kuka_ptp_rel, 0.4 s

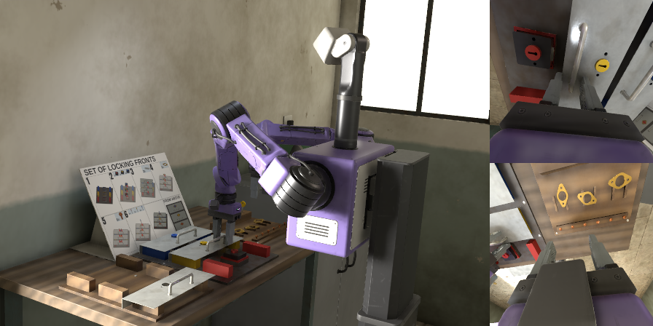R joints 103 73 82 115 -48 -113 81, 450 -315 158, 0 0 -100, -4 -100 0, 66. L joints 122 -15 43 84 -24 -57 -13, 453 -78 50, 1 0 -100, 100 -3 1, 36. Torso joints 742. Base. Camera -502 1572 667, 47 -86 -19, -87 -48 6

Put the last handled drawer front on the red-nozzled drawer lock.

R: PTP_REL {A1 0.04, A2 -0.05, A3 0.00, A4 0.03, A5 0.03, A6 -0.04, A7 0.10}
L: PTP_REL {A1 10.03, A2 7.22, A3 3.63, A4 7.00, A5 4.92, A6 -6.20, A7 0.37}
